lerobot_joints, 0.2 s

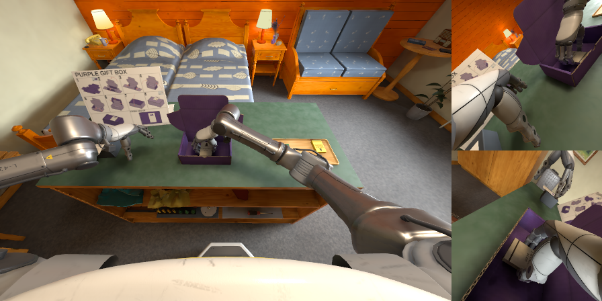R joints 48 17 -50 94 62 -71 -22, 598 97 33, 0 0 -100, 1 100 0, 52, tips 13 16 134, 25 85 135, 6 85 136, -11 86 131. L joints 19 87 -40 133 42 -43 47, 549 356 129, 4 -2 -100, -93 35 -5, 104, tips 9 10 133, 25 -113 135, 6 -112 135, -11 -113 131. Torso joints 794. Base. Head 0 52. Camera 159 1 626, 60 0 -80, 0 -100 0
{"right_j1.pos": 47.8, "right_j2.pos": 16.5, "right_j3.pos": -50.2, "right_j4.pos": 94.3, "right_j5.pos": 62.1, "right_j6.pos": -71.2, "right_j7.pos": -22.5, "right_grip.pos": 51, "right_thumb_x.pos": 13.0, "right_thumb_y.pos": 16.5, "right_thumb_z.pos": 134.0, "right_index_x.pos": 24.8, "right_index_y.pos": 84.9, "right_index_z.pos": 135.3, "right_middle_x.pos": 6.4, "right_middle_y.pos": 85.4, "right_middle_z.pos": 135.7, "right_ring_x.pos": -11.1, "right_ring_y.pos": 85.5, "right_ring_z.pos": 131.3, "left_j1.pos": 18.6, "left_j2.pos": 86.6, "left_j3.pos": -40.3, "left_j4.pos": 132.8, "left_j5.pos": 42.4, "left_j6.pos": -43.0, "left_j7.pos": 47.4, "left_grip.pos": 100, "left_thumb_x.pos": 8.7, "left_thumb_y.pos": 10.3, "left_thumb_z.pos": 133.0, "left_index_x.pos": 25.0, "left_index_y.pos": -112.8, "left_index_z.pos": 134.7, "left_middle_x.pos": 6.4, "left_middle_y.pos": -112.4, "left_middle_z.pos": 135.1, "left_ring_x.pos": -11.1, "left_ring_y.pos": -112.6, "left_ring_z.pos": 130.9, "t1.pos": 794.2, "forward.pos": 0.0, "left.pos": 0.0, "turn_left.pos": 0.0, "pan.pos": -0.1, "tilt.pos": 52.1}

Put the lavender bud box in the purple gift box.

{"right_j1.pos": 47.0, "right_j2.pos": 16.2, "right_j3.pos": -50.8, "right_j4.pos": 93.3, "right_j5.pos": 61.4, "right_j6.pos": -70.0, "right_j7.pos": -23.5, "right_grip.pos": 36, "right_thumb_x.pos": 12.0, "right_thumb_y.pos": 34.4, "right_thumb_z.pos": 131.0, "right_index_x.pos": 23.9, "right_index_y.pos": 74.4, "right_index_z.pos": 134.1, "right_middle_x.pos": 6.4, "right_middle_y.pos": 80.4, "right_middle_z.pos": 135.0, "right_ring_x.pos": -11.0, "right_ring_y.pos": 83.1, "right_ring_z.pos": 131.4, "left_j1.pos": 18.7, "left_j2.pos": 86.6, "left_j3.pos": -40.3, "left_j4.pos": 132.8, "left_j5.pos": 42.4, "left_j6.pos": -43.0, "left_j7.pos": 47.3, "left_grip.pos": 100, "left_thumb_x.pos": 9.0, "left_thumb_y.pos": 10.4, "left_thumb_z.pos": 133.2, "left_index_x.pos": 25.1, "left_index_y.pos": -112.8, "left_index_z.pos": 134.9, "left_middle_x.pos": 6.7, "left_middle_y.pos": -113.2, "left_middle_z.pos": 135.3, "left_ring_x.pos": -11.0, "left_ring_y.pos": -112.8, "left_ring_z.pos": 130.9, "t1.pos": 794.2, "forward.pos": -0.1, "left.pos": 0.0, "turn_left.pos": 0.0, "pan.pos": -0.2, "tilt.pos": 52.0}
